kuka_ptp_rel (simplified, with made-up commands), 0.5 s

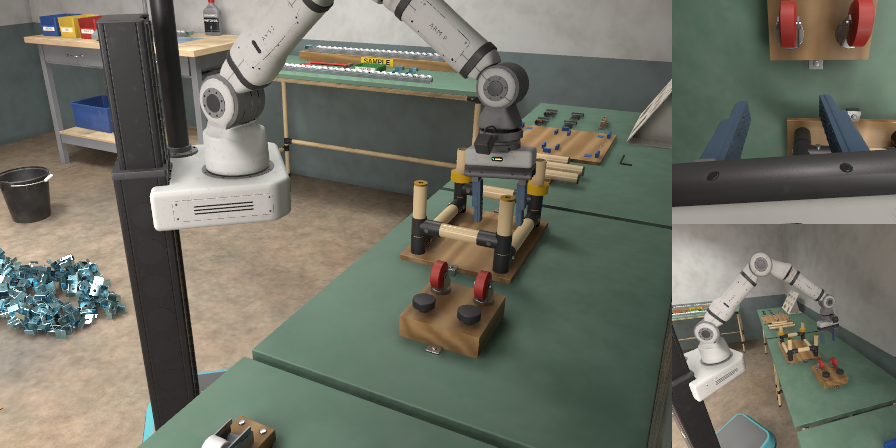R joints 46 41 86 -5 49 -95, 490 -458 182, 2 -10 -99, -79 60 -8, 60. Torso joints 546. Base. Camera 26 -1390 614, 17 90 -40, 98 -19 -2

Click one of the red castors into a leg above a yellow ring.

PTP_REL {A1 5.38, A2 6.05, A3 -6.65, A4 4.15, A5 5.47, A6 -4.54}
